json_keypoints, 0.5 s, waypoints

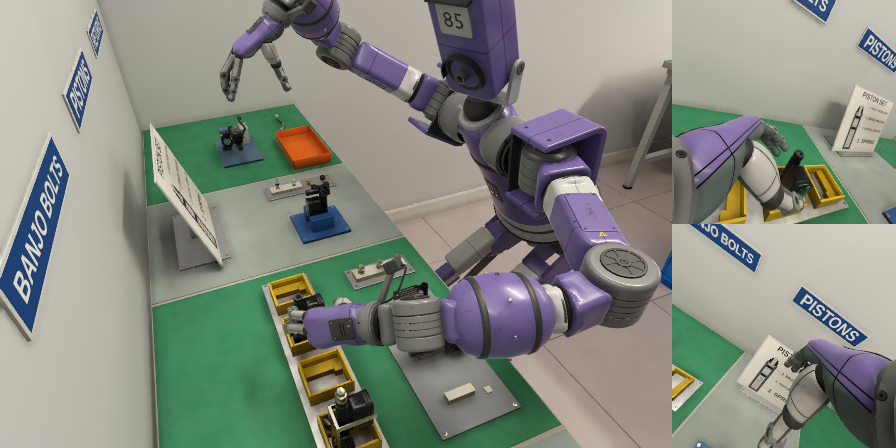R 586 -121 1182, 0 0 -100, 100 0 0, 96, tips 15 -12 123, 21 106 124, 4 106 125, -13 107 122. L 602 256 913, -2 -82 -57, -100 1 2, 64, tips 15 -7 124, 24 -85 125, 7 -86 125, -10 -40 64. Base. Camera 728 776 1491, -25 -76 -59, -94 34 -4
{"right": {"points": [586.1, -120.6, 1302.0, 528.2, -120.6, 1182.0, 644.2, -120.6, 1182.0], "thumb": [14.9, -12.0, 123.1], "index": [21.1, 105.6, 124.2], "middle": [3.9, 106.3, 125.3], "ring": [-12.6, 106.7, 121.6]}, "left": {"points": [603.8, 354.8, 981.4, 559.8, 256.7, 913.6, 643.5, 256.0, 912.0], "thumb": [15.1, -6.7, 124.5], "index": [24.1, -85.1, 125.3], "middle": [6.7, -85.8, 125.2], "ring": [-9.7, -40.5, 63.7]}, "base": [0.0, 0.0, 0.000]}

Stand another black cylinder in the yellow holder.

{"left": {"points": [581.2, 342.2, 1026.6, 511.3, 266.9, 951.9, 589.1, 238.3, 954.1], "thumb": [15.2, -7.3, 124.5], "index": [24.1, -85.0, 125.3], "middle": [6.2, -86.1, 125.3], "ring": [-9.7, -40.2, 65.6]}}
